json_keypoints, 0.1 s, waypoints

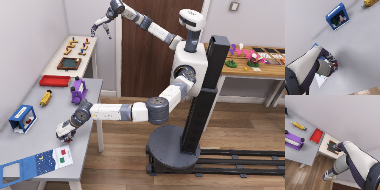R 623 -47 331, 0 0 -100, 100 0 0, 96, tips 15 -12 123, 21 106 124, 4 106 125, -13 107 122, -28 104 102. L 621 570 38, 0 0 -100, -97 -23 0, 10, tips 15 -31 125, 24 -55 126, 7 -57 125, -10 -42 56, -22 -41 51. Base. Camera 213 1198 860, 7 -79 -61, -99 -14 7
{"right": {"points": [623.2, -47.3, 451.5, 565.1, -47.3, 331.5, 681.1, -47.2, 331.5], "thumb": [14.9, -12.0, 123.1], "index": [21.1, 105.6, 124.2], "middle": [3.9, 106.3, 125.3], "ring": [-12.6, 106.7, 121.6], "little": [-28.1, 104.4, 102.2]}, "left": {"points": [621.1, 570.6, 158.4, 606.6, 566.8, 38.4, 635.7, 573.8, 38.4], "thumb": [14.8, -30.9, 124.8], "index": [23.9, -54.6, 126.2], "middle": [6.6, -57.2, 124.9], "ring": [-9.9, -41.9, 56.4], "little": [-21.7, -41.3, 51.3]}, "base": [0.0, 0.0, 0.000]}

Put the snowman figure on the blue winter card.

{"right": {"points": [623.3, -47.6, 451.8, 565.2, -47.5, 331.8, 681.2, -47.5, 331.8]}, "left": {"points": [622.5, 615.4, 155.5, 614.3, 610.3, 35.4, 632.0, 621.0, 35.5], "thumb": [18.1, -50.8, 118.8], "index": [22.0, -44.1, 122.4], "middle": [6.2, -49.5, 121.3], "ring": [-9.9, -43.3, 55.7], "little": [-21.3, -41.3, 51.2]}, "base": [-0.5, 0.0, 0.000]}
